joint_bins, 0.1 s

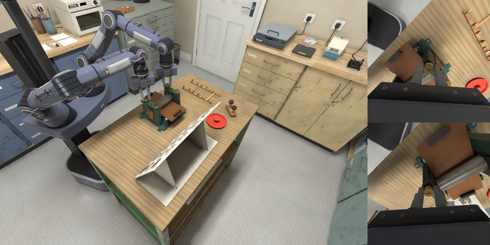R joints -12 60 54 65 -67 97 -66, 522 40 154, 12 -16 -98, 79 62 0, 23. L joints -12 41 -7 62 -16 79 124, 584 190 154, 0 0 -100, 92 40 0, 25. Torso joints 481. Base. Camera 914 -609 777, -18 65 -74, 95 30 4

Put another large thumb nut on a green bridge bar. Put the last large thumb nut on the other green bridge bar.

128 128 128 128 128 128 128 84 128 128 128 128 128 128 128 38 128 128 128 128
